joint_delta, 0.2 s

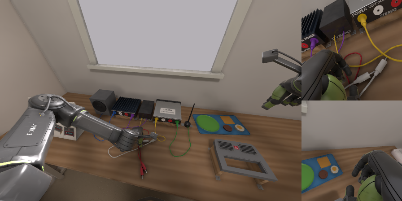R joints 136 65 -110 117 -107 95 -88, 462 -342 1034, 17 4 -99, 71 -70 10, 10, tips 17 29 107, 17 65 108, 6 43 74, -10 40 66, -22 39 59. L joints 89 42 -119 130 -150 76 -58, 408 127 729, 4 -15 -99, -97 -23 0, 10, tips 17 -29 106, 18 -65 108, 6 -43 74, -10 -40 66, -21 -39 60. Torso joints 291. Base. Head 11 38. Camera 105 17 1273, 77 15 -61, 19 -98 0

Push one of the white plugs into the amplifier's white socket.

R500500500501500500500500t500500500i500499500m500500500r500500500l501500500 L473469501473484512524501t500500501i500500500m500500500r500500500l501500499
